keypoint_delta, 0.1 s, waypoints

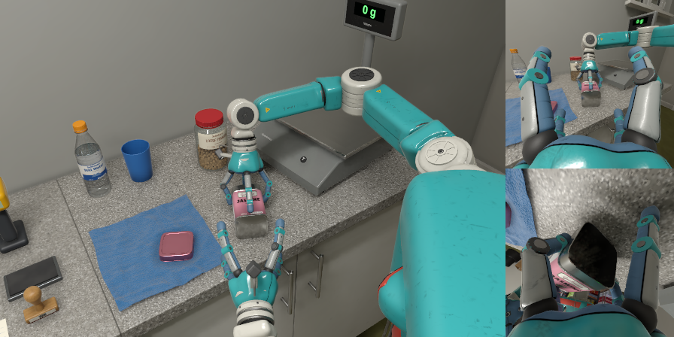R -32 708 807, 3 93 -37, 99 1 10, 68, tips 0 -42 123, 85 0 117, 0 39 123, -88 0 115. L -19 583 544, -4 -16 99, 72 -69 -8, 126, tips 0 72 123, 72 0 123, 0 -72 123, -71 0 123. Camera 750, -2 60 80, 100 3 0

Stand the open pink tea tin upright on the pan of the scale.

R501498499513501504485501501t500511498i501500500m500483496r505500504 L500500501501501500499499499t500500500i500500500m500500500r500500500
